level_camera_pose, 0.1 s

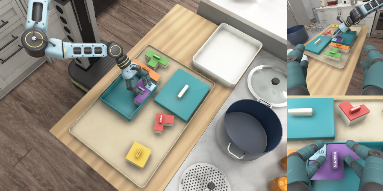R 13 985 553, 57 69 -44, -61 -1 -79, 41, tips 19 -29 131, 19 29 131, -19 28 131, -19 -28 131. L 66 815 971, -10 27 -96, -98 15 14, 112, tips 19 66 131, 19 -66 131, -19 -66 131, -19 66 131. Base. Camera 1065, 1 89 46, 100 -2 0
R503746388557569456439499421041t500500500i500500500m500500500r500500500 L517704493490527404402515514112t500500500i500500500m500500500r500500500 B500500500

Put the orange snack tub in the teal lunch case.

R503740390557569456439499420041 L517704493490527404402516514112
